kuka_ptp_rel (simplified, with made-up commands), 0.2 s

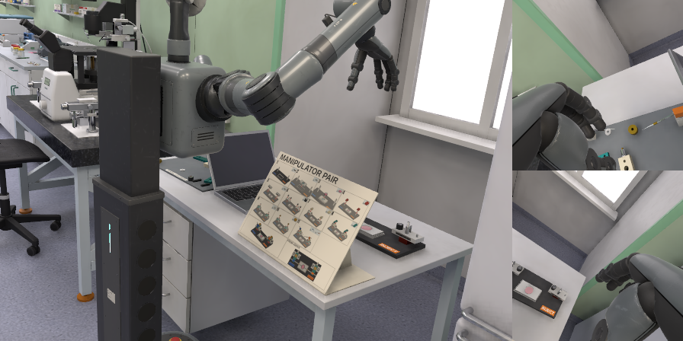R joints 109 142 -75 113 -73 88 -172, 337 -447 531, 0 0 -100, 98 -19 0, 96, tips 17 -13 122, 29 106 123, 6 107 125, -18 107 121. L joints 5 75 -3 120 51 -76 51, 543 413 271, -2 0 -100, -95 -30 2, 34, tips 17 -21 123, 26 -72 125, 6 -72 125, -13 -40 66. Torso joints 681. Base. Camera -806 -1229 715, 66 68 -31, 73 -68 7

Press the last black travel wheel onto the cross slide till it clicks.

R: PTP_REL {A1 0.00, A2 -0.03, A3 0.05, A4 0.04, A5 -0.01, A6 0.02, A7 0.07}
L: GRIP(34.5)
SET_base({forward 0.0, left 0.0, turn_left -0.04})
